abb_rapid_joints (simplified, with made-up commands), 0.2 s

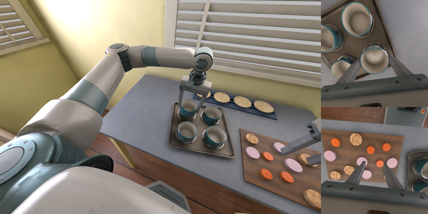R joints 128 62 -123 127 -76 81 -121, 461 -338 110, 0 0 -100, 0 100 0, 62. L joints 91 27 -86 109 93 -94 82, 552 79 72, 0 0 -100, 0 100 0, 91. Torso joints 638. Base. Camera 127 35 503, 61 31 -73, 45 -89 0
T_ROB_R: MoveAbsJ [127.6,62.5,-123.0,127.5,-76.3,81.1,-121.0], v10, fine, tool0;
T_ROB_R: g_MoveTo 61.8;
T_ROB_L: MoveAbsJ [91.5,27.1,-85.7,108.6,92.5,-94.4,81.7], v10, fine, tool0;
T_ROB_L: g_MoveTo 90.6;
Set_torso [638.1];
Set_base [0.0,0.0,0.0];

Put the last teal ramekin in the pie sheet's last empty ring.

T_ROB_L: MoveAbsJ [90.0,27.2,-86.5,108.7,90.9,-93.5,81.6], v30, fine, tool0;
T_ROB_L: g_MoveTo 83.7;
